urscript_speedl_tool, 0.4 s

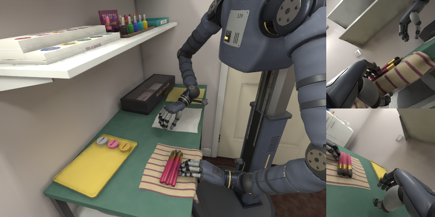R -2 499 684, -38 87 -32, -66 -50 -56, 29, tips 15 24 125, 21 69 125, 4 69 125, -13 69 122, -27 71 109. L 68 575 469, -79 57 23, 55 82 -16, 63, tips 15 -8 124, 21 -86 126, 4 -87 125, -13 -86 121, -28 -88 109. Base. Camera 1021, -3 50 87, 100 6 0

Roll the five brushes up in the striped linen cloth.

speedl(in_tool([0.000, 0.000, 0.000, 0.00, 0.00, 0.00]), a=5) # right
rq_move(176) # right
set_thumb([0.000, 0.000, 0.000]) # right
set_index([0.000, 0.000, 0.000]) # right
set_middle([0.000, 0.000, 0.000]) # right
set_ring([0.000, 0.000, 0.000]) # right
set_little([0.000, 0.000, 0.000]) # right
speedl(in_tool([-0.001, -0.008, 0.001, 0.00, 0.00, 0.00]), a=5) # left
rq_move(69) # left
set_thumb([0.000, 0.000, 0.000]) # left
set_index([0.000, 0.004, 0.000]) # left
set_middle([0.000, 0.006, 0.000]) # left
set_ring([0.000, 0.000, 0.000]) # left
set_little([0.000, 0.000, 0.000]) # left
set_base([0.000, 0.000, 0.000])
